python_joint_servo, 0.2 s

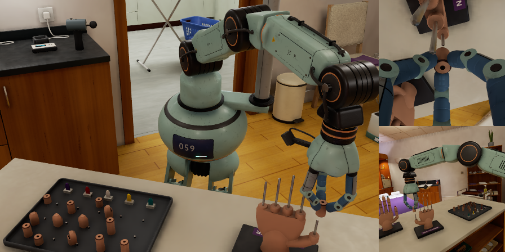R joints -35 50 41 -4 83 -92, 541 379 188, -1 1 -100, -60 80 1, 13, tips 0 -14 146, 13 7 146, -13 7 146. Torso joints 285. Base. Camera 1192 267 684, -85 -21 -48, -25 97 1
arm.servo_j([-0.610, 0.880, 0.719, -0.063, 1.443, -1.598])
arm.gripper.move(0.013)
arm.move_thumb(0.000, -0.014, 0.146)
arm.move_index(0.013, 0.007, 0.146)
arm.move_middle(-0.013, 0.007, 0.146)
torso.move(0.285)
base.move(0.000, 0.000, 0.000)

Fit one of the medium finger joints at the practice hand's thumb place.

arm.servo_j([-0.614, 0.879, 0.740, -0.075, 1.432, -1.591])
arm.gripper.move(0.000)
arm.move_thumb(0.000, -0.004, 0.141)
arm.move_index(-0.001, 0.000, 0.138)
arm.move_middle(0.000, 0.001, 0.139)
